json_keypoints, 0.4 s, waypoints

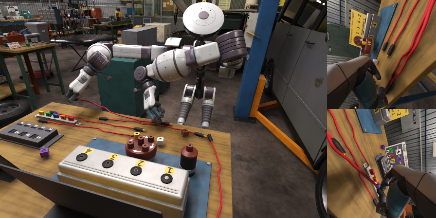R 710 -591 96, 1 -65 -76, 99 9 -6, 4, tips 24 38 133, 30 69 136, 8 56 79. L 654 -96 39, -7 64 -76, -100 -10 1, 13, tips 24 -35 133, 26 -83 135, 8 -54 93. Base. Camera 1450 140 536, -85 -25 -47, -29 96 2
{"right": {"points": [708.5, -513.1, 186.9, 698.2, -592.5, 96.6, 722.1, -590.2, 95.1], "thumb": [23.8, 37.8, 132.8], "index": [30.5, 68.8, 136.0], "middle": [8.5, 55.6, 78.7]}, "left": {"points": [662.4, -173.3, 130.9, 637.4, -97.8, 39.5, 670.4, -94.5, 39.2], "thumb": [24.2, -34.6, 133.1], "index": [25.6, -82.5, 135.3], "middle": [8.5, -53.9, 93.1]}, "base": [0.0, 0.0, 0.000]}

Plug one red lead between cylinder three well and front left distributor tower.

{"right": {"points": [716.9, -544.9, 172.3, 720.3, -621.7, 79.6, 739.9, -618.1, 79.6], "thumb": [26.9, 55.2, 125.4], "index": [31.0, 51.2, 124.5], "middle": [8.5, 56.2, 78.6]}, "left": {"points": [661.5, -181.3, 126.6, 637.4, -105.7, 35.0, 670.6, -102.4, 35.1], "thumb": [24.2, -34.4, 133.1], "index": [25.9, -82.6, 134.8], "middle": [8.5, -54.2, 93.5]}, "base": [0.0, 0.1, 0.000]}
